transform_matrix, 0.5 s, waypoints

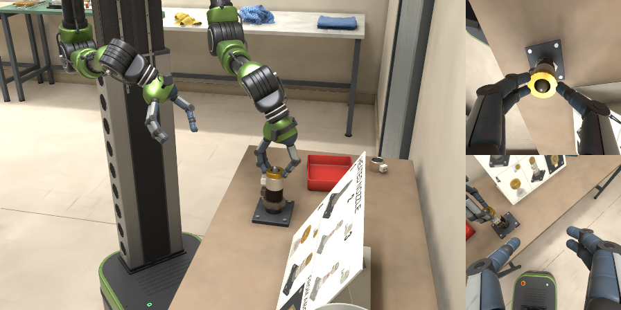R 498 -130 259, 64 7 -77, 11 -99 0, 73, tips 0 -46 146, 12 45 147, -12 45 147. L 621 89 140, -7 -4 -100, 89 44 -8, 37, tips 0 27 144, 12 -27 146, -12 -26 146. Base. Camera 1539 -620 765, -76 47 -45, 54 84 -1
right matrix: 0.761 0.109 0.639 0.498 0.083 -0.994 0.070 -0.130 0.643 0.000 -0.766 0.259; gripper: 0.073; thumb: 0.000 -0.046 0.146; index: 0.012 0.045 0.147; middle: -0.012 0.045 0.147
left matrix: -0.445 0.893 -0.070 0.621 0.896 0.443 -0.044 0.089 -0.008 -0.082 -0.997 0.140; gripper: 0.037; thumb: 0.000 0.027 0.144; index: 0.012 -0.027 0.146; middle: -0.012 -0.026 0.146
base: 0.000 0.000 0.000

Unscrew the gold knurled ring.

right matrix: 0.761 0.109 0.640 0.497 0.083 -0.994 0.070 -0.130 0.643 0.000 -0.765 0.259; gripper: 0.074
left matrix: -0.974 -0.224 0.019 0.620 -0.225 0.971 -0.077 0.090 -0.001 -0.079 -0.997 0.141; gripper: 0.021; thumb: 0.000 -0.003 0.131; index: 0.012 -0.003 0.138; middle: -0.012 -0.004 0.138
base: 0.000 0.000 0.001
